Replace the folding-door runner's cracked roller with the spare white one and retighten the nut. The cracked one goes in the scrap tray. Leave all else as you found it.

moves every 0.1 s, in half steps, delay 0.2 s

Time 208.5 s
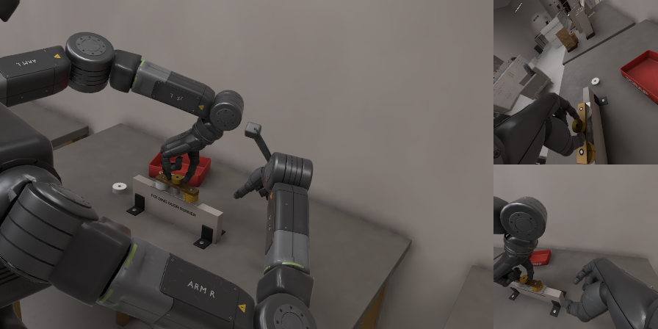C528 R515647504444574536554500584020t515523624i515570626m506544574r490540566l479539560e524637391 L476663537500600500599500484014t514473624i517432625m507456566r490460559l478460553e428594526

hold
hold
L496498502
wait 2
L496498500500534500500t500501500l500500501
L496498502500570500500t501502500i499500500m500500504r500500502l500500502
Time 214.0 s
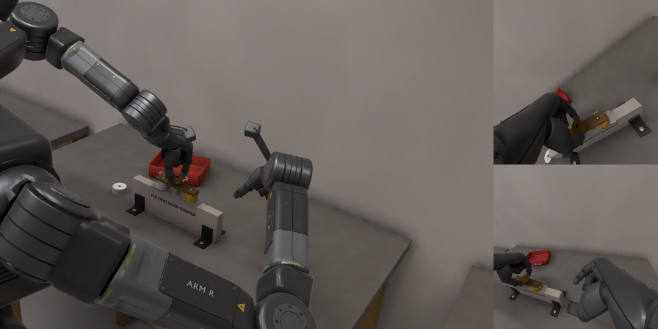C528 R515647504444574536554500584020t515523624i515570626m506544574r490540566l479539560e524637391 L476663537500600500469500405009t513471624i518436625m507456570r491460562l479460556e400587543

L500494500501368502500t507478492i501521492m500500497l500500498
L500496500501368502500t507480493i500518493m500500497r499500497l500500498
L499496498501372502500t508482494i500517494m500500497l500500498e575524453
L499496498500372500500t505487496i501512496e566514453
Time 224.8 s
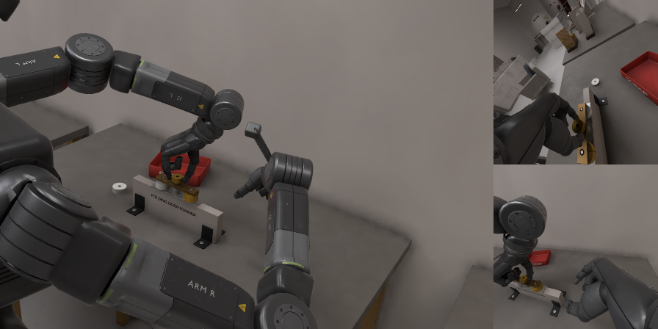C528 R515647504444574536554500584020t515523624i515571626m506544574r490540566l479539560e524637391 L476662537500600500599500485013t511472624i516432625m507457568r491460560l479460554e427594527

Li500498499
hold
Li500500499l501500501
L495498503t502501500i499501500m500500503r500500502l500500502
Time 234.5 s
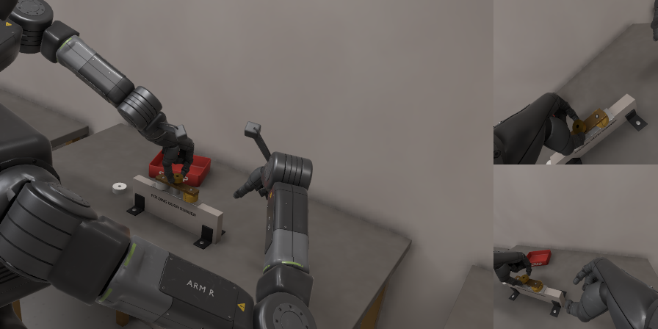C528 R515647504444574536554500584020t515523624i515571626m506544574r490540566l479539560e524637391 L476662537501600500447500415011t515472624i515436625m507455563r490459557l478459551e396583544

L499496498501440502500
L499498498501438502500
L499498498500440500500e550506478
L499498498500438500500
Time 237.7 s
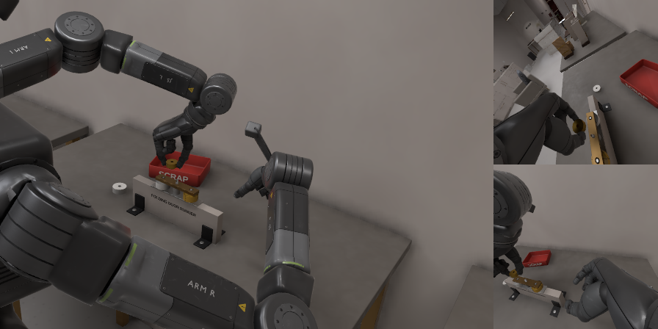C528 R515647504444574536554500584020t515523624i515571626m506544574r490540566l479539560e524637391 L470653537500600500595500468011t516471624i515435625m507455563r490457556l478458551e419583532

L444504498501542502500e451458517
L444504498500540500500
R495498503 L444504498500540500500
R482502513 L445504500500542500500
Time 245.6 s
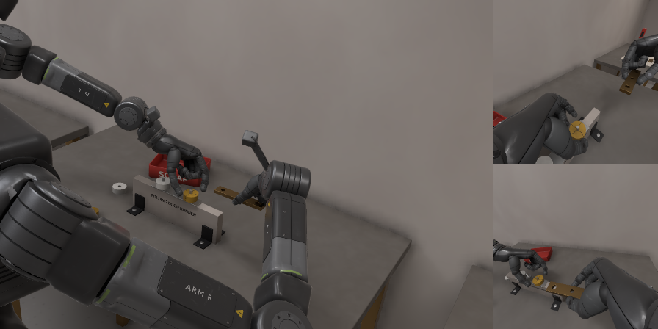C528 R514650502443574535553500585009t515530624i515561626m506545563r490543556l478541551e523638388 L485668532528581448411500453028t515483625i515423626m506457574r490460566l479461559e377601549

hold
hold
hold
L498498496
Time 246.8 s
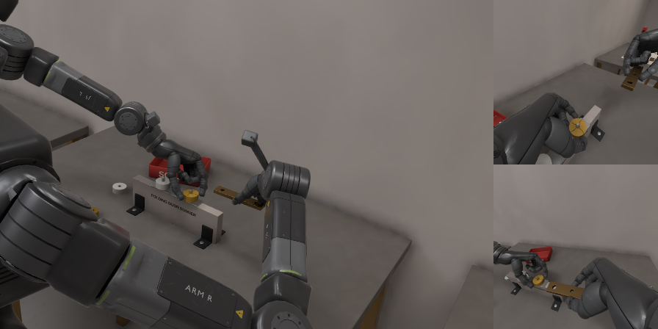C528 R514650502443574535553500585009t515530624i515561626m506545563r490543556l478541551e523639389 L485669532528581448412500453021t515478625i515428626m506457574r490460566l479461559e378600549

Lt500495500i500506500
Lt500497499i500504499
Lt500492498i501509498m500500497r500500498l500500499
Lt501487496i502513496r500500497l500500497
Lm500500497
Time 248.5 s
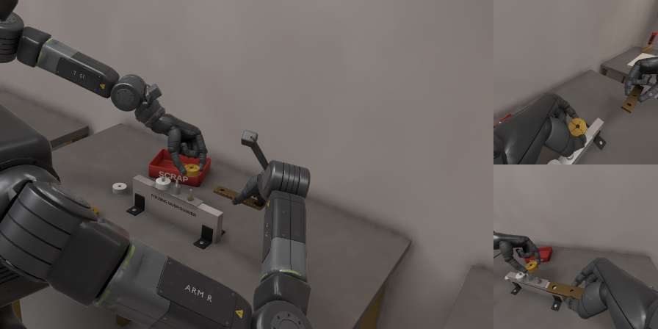C528 R514650502443574535553500585009t515530624i515561626m506545563r490543556l478541551e523638388 L484654536533582453419499442017t515476624i515432625m507455563r490459557l478459551e374588548

L492498535501456502500
L492496535501458502500r499498499
L491498533502458504500
L491498531502458504500
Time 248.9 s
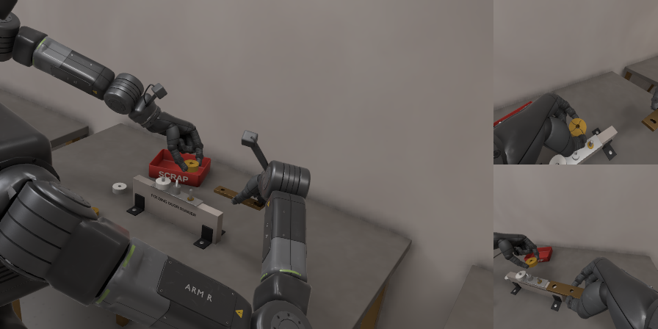C528 R514651502443574535553500585009t516530624i515561626m506545563r490543556l478541551e523638388 L483654542543582463438497422017t515476624i515432625m507455562r490458556l478459551e372592549

L492498530502458504500
L493496532501458502500
L493498532499458503500
L491498531500458504500e524496500
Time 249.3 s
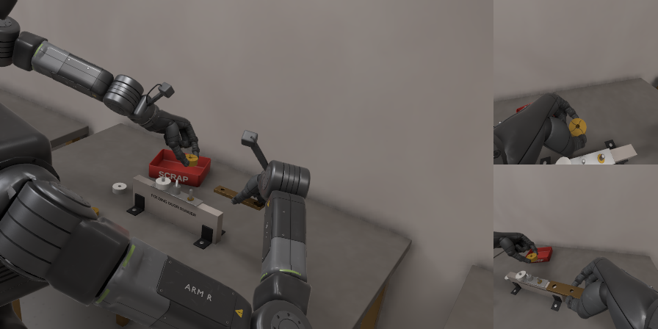C528 R514650502443574535553500585009t516530624i515561626m506545563r490543556l478541551e523638388 L482654549549584476461497408017t515476624i515432625m507455562r490457556l478458551e373594549

L492498530502458504500e532490498
L493498532502458504500e534484497
Rt500513496 L493498532502458504500e540488496
L492498530500458504500
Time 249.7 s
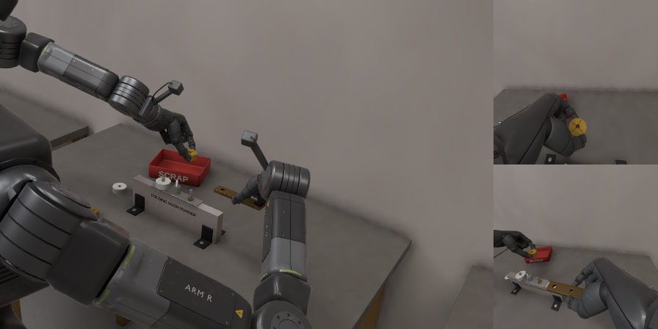C528 R514651502443574535552500585009t516530624i515561626m506545563r490543556l478541551e523639389 L481654556552585491488496401017t515476624i515432625m507455562r490457556l478458551e378593549

L493500528500458504500
L495500527502458504500
L495502527502458504500
L495502527502458504500
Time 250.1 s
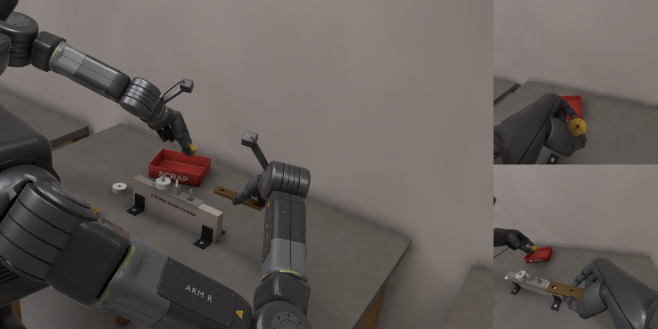C528 R514650502443574535553500585009t515530624i515561626m506545563r490543556l478541551e523639389 L480655563551586505516496401017t515476624i515432625m507455562r490457556l478458551e386592548

L495502527500458504500
L496504524500458504500
L496504524500458504500
L496504524502458504500
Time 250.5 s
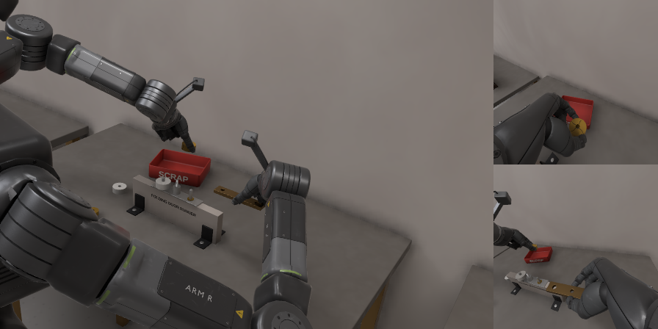C528 R514650502443574535553500585009t515530624i515561626m506545563r490543556l478541551e523639389 L479656569545587519542498409017t515476624i515432625m507455562r490457556l478458551e394593546

L497504526502458504500
L494508529501460502500
L494514543501466502500
L488528568501480502500
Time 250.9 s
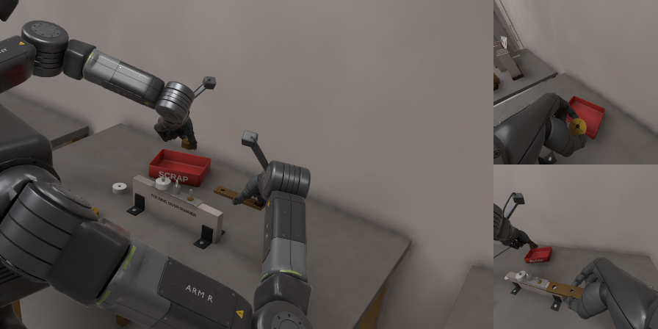C528 R514650502443574535553500585009t515530624i515561626m506545563r490543556l478541551e523639388 L478657574536588530565499424017t515476624i515432625m507455562r490457556l478458551e403596543

L483544590
L479560599
L482562593
L485554571
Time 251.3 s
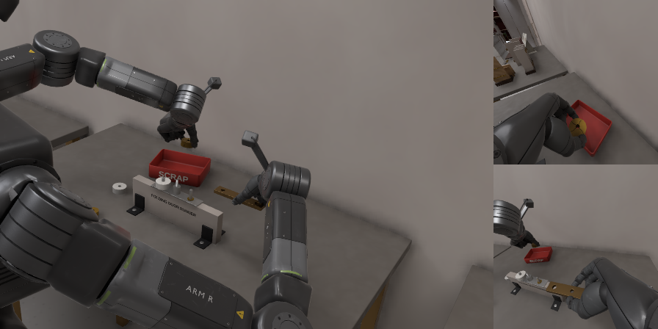C528 R514650502443574535553500585009t515530624i515561626m506545563r490543556l478541551e523639388 L476664588531589535574500433017t515476624i515432625m507455562r490457556l478458551e406601542

L489536547502500499500
L495518522
hold
hold
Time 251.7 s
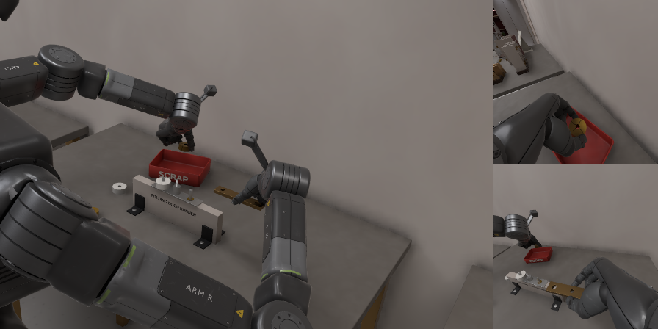C528 R514650502443574535553500585009t515530624i515561626m506545563r490543556l478541551e523639388 L474673600531589535575500433017t515476624i515432625m507455562r490457556l478458551e408607540

L497498499
hold
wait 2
L496498500
hold
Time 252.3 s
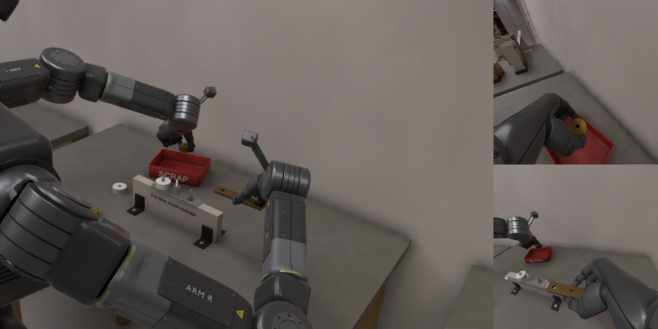C528 R514650502443574535553500585009t515530624i515561626m506545563r490543556l478541551e523639388 L474674601531588535574501433017t515476624i515432625m507455562r490457556l478458551e408608540

hold
hold
L499514498
L499532498
L498552496
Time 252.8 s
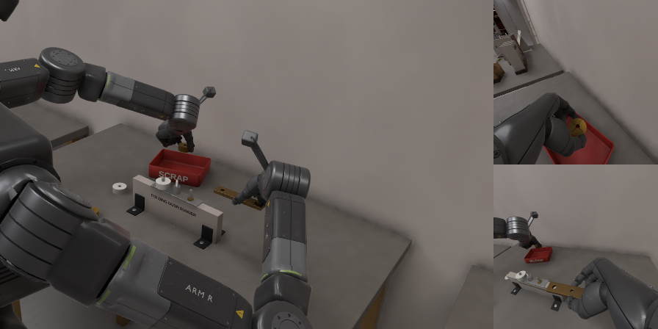C528 R514650502443574535553500585009t515530624i515561626m506545563r490543556l478541551e523639388 L474674601531588535574501433017t515476624i515432625m507455562r490457556l478458551e408608540

L497556499
L496550497
Rt502513496i502486495 L499536498
L499524498
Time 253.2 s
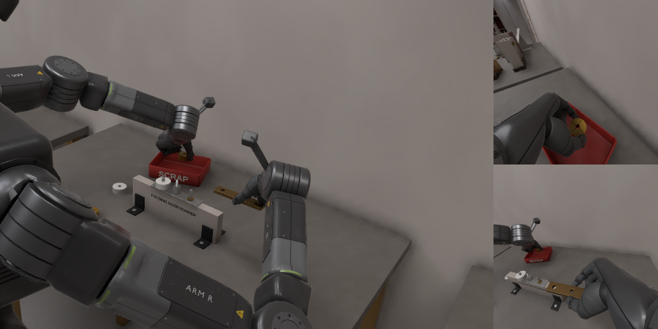C528 R514650502443574535553500585009t515530624i515561626m506545563r490543556l478541551e523639388 L474684601531588535574501433017t515476624i515432625m507455562r490457556l478458551e411614538

L499518498
L497510499
hold
hold
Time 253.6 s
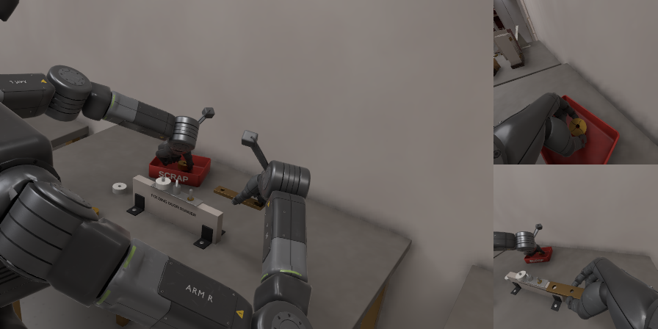C528 R514650502443574535552500585009t515529624i515561625m506545563r490543556l478541551e523639388 L474689601531588535574501433017t515476624i515432625m507455562r490457556l478458551e412617536

hold
Lt501493499i500507499
Lt500499500i500501500
Lt500501500i500499500
Lt500502500i501499500
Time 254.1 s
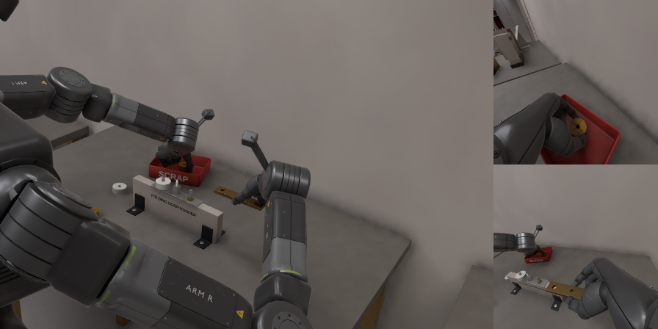C528 R514650502443574535553500585009t515529624i515561625m506545563r490543556l478541551e523639388 L474689601531588535574501433018t516476624i515432626m507455562r490457556l478458551e412617536

Lt500502500i500498500
Lt500503500i500497500
hold
Lt500501500m500501505r500501502l501502502
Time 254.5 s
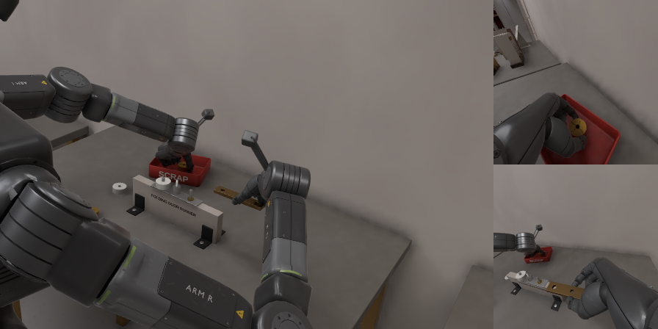C528 R514650502443574535553500585009t515529624i515561625m506545563r490543556l478541551e523639388 L474689601531588535574501433021t515478625i515430626m507455562r490457556l478458551e412617536

Li500499500m500501506r500502506l501502506
Lm500500506r500502504
L499486498t500503500i500496500m500500506r500501506l500501503
L499464498m500501505r500501505l500500502
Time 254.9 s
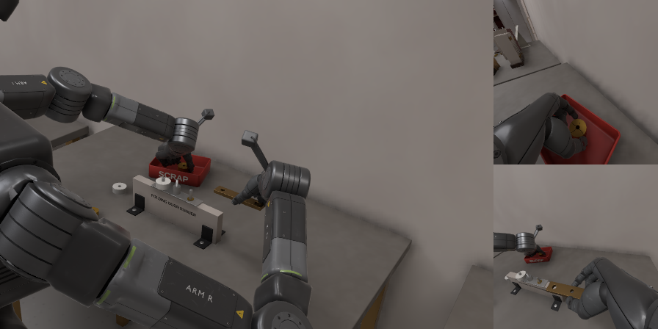C528 R514650502443574535553500585009t515529624i515561625m506545563r490543556l478541551e523639388 L474689601531588535574501433023t515480625i515427626m507456567r490458559l479461555e412617536

L497436499t500503500m500501504l500500502
L497416499
L490412494499504498500m500500501r500500501l500500502
L481422484499512498500m500500501
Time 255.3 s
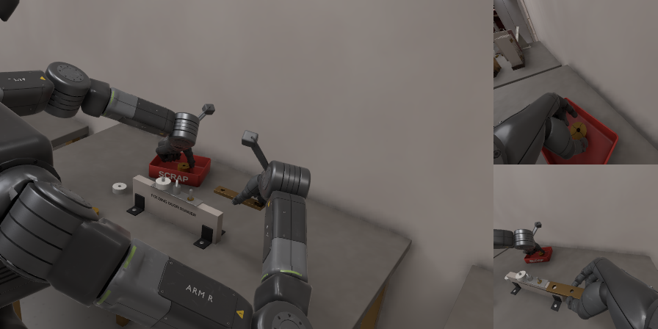C528 R514650502443574535552500585009t515529624i515561625m506545563r490543556l478541551e523639388 L474682601531588535574501433028t515483624i515424626m507456573r490460565l478461558e409611539

L470446479499522498500l501500501
L464472475501532497500
L461492474502540495500
L459502471501542493500
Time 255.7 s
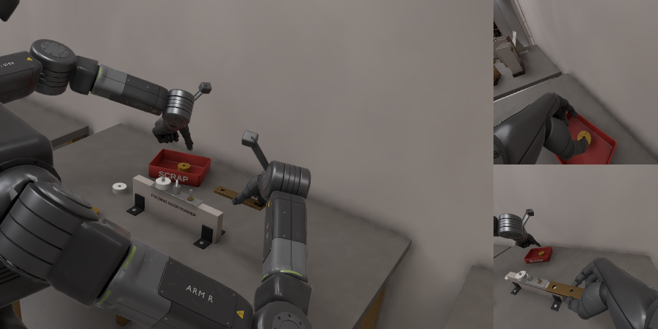C528 R514650502443574535552500585009t515529624i515561625m506545563r490543556l478541551e523639388 L471669598535588532568500426028t515483624i515423626m507456574r490460566l479461559e396602545

L458504467499544494500
L457504465500544496500
L456502463500544496500
L457502465502542495500e409492499
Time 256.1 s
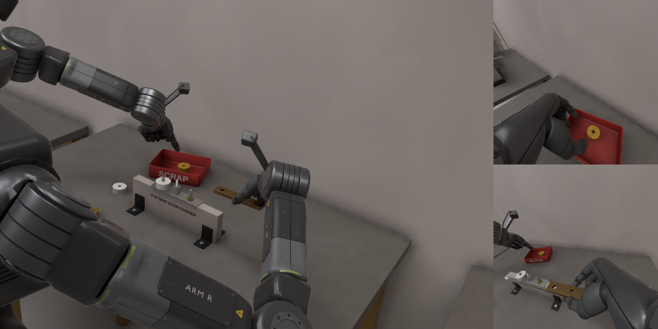C528 R514650502443574535552500585009t515529624i515561625m506545563r490543556l478541551e523639388 L464669592546586521545498411028t515483624i515423626m507456574r490460566l479461559e377600549

L455502466502542495500e413492495
L457502465502544495500
L458504467500544496500
L458504467499542494500
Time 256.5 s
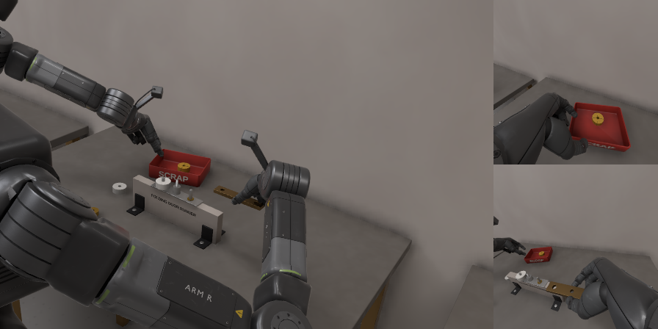C528 R514650502443574535552500585009t515529624i515561625m506545563r490543556l478541551e523638388 L456670586553585508518498402028t515483624i515423626m507456574r490460566l479461559e360599548

L461502470499542494500
L464502471501542493500
L470502474502544495500e444508480
L474504477500544496500e455502484
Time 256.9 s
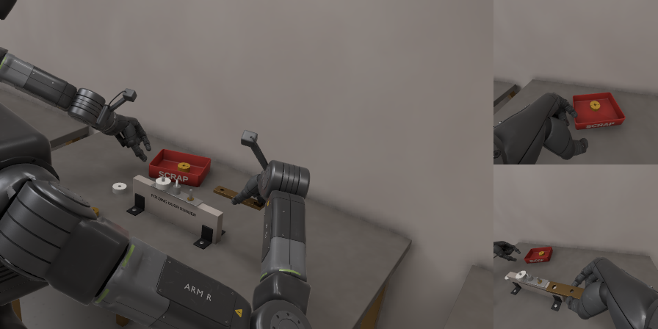C528 R513650502443574535552500585009t515529624i515561625m506545563r490543556l478541551e523638389 L448671579556583493490498401028t515483624i515423626m507456574r490460566l479461559e346599545

L464508471500536496500e453506480
L444516453501522497500e437514470
L434520441
L443522445
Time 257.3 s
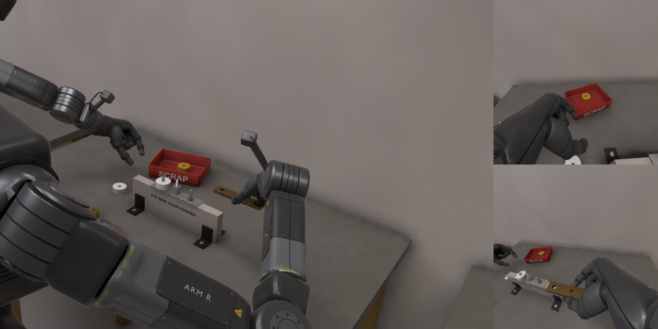C528 R513651502443574535553501585009t515529624i515561625m506545563r490543556l478541551e523639389 L442673574555581479465499406028t515483624i515423626m507456574r490460566l479461559e336601541

L463516464
L484508481
hold
hold
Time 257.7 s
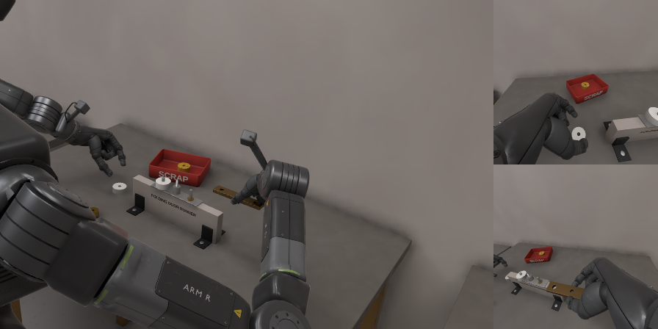C528 R513650502443574535553500585009t515529624i515561625m506545563r490543556l478541551e523639389 L432676565554581478463500407028t515483624i515423626m507456574r490460566l479461559e328603536

hold
hold
hold
hold
